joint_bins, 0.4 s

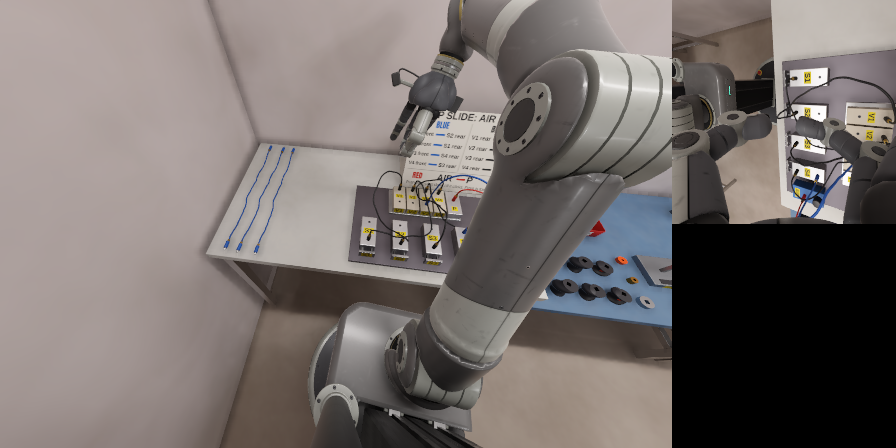R joints 0 20 6 79 -35 134 -39, 500 106 1162, -44 24 -87, 89 -1 -46, 23, tips 0 -25 157, 30 125 157, 0 22 160, -30 125 157. Torso joints 689. Base. Head 13 57. Camera 9 172 1545, 53 12 -84, 22 -98 0

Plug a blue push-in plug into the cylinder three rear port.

111 115 143 147 149 94 122 40 128 128 128 128 128 128 128 128 128 128 128 128 128 128 128 128 128 128
